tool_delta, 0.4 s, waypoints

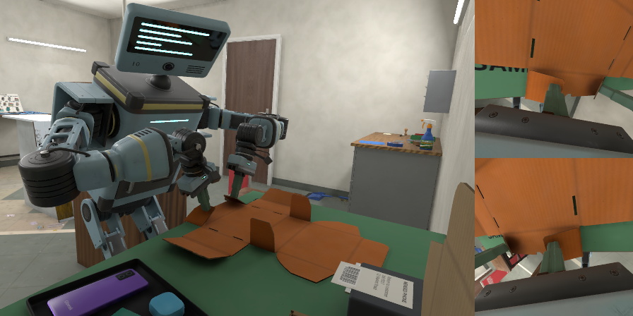R -79 313 830, 20 93 30, -53 37 -77, 0. L 4 313 950, -21 93 -30, -53 -37 -76, 0. Base. Camera 358, 1 20 98, 100 -4 0

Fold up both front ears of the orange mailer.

R500498523501501500500 L500502523498500500501 B500500500
